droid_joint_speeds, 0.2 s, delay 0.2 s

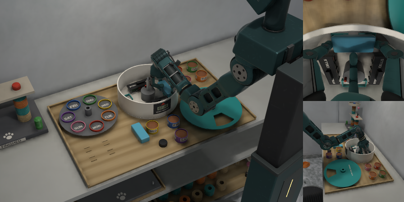R joints -1 27 86 -27 -82 -141, 577 -46 47, 1 -1 -100, -74 68 -1, 78, tips 0 -65 153, 56 32 154, 11 -6 131. Torso joints 637. Base. Camera -566 960 1333, 57 -48 -67, -64 -77 0

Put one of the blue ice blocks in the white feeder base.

[0.00, 0.00, 0.00, 0.00, 0.00, 0.00, 0.38, 0.000, -0.052, -0.009, 0.049, 0.026, -0.004, 0.000, 0.000, 0.000, 0.000, 0.000, 0.000, 0.00]
